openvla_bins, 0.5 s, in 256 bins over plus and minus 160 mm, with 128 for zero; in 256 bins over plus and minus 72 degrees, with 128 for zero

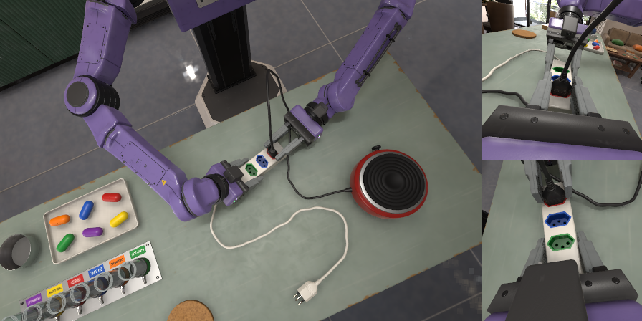R 26 30 706, 63 -25 74, 61 75 -27, 52. L 87 -27 684, -76 65 4, -62 -74 25, 34. Camera 1519, -10 -27 -96

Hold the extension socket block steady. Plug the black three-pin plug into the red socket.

128 128 128 128 128 128 113 128 128 128 128 128 128 157
